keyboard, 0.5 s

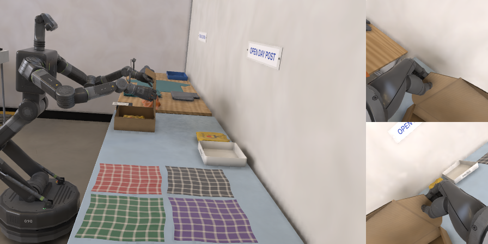R -133 410 1986, 50 31 81, 85 -1 -52, 1, tips 15 35 124, 20 49 123, 3 51 126, -13 57 121, -28 50 109. L -171 410 2382, 65 31 -70, -74 0 -68, 1, tips 15 -36 124, 21 -50 125, 4 -54 124, -12 -58 122, -28 -49 110. Base. Camera 674, 3 28 96, 100 -10 0

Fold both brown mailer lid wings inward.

R> a20 f1 w6 i1 e8 l1 x1 little 0 1 0 L> a18 f1 s11 k1 q8 x1 thumb 0 2 0 middle 1 2 -1 ring 0 1 0
